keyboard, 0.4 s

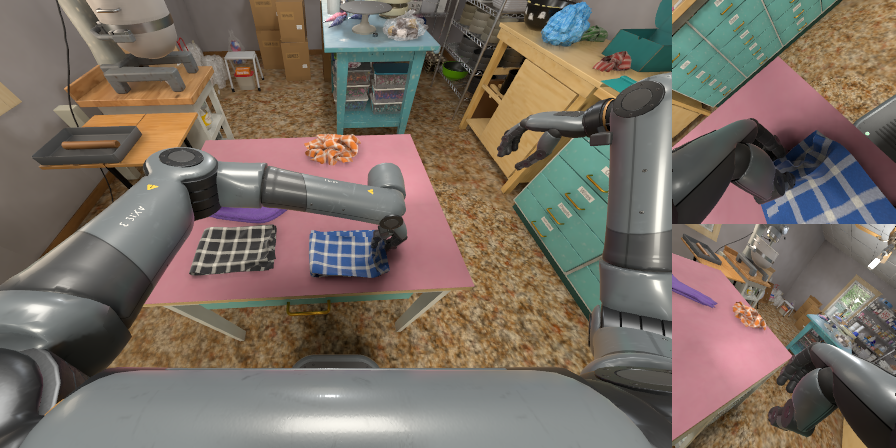R 422 340 439, -5 99 11, -42 -12 90, 30, tips 17 23 124, 26 70 125, 6 70 125, -15 70 121. L 119 551 320, -41 91 -3, -91 -41 -4, 6, tips 17 -37 123, 25 -59 125, 6 -59 124, -14 -59 121. Base. Head 0 54. Camera 696, 0 81 58, 100 0 0

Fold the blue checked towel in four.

R> x1 L> z11 thumb -1 1 0 index 0 -2 0 middle 0 -2 0 ring 0 -3 0
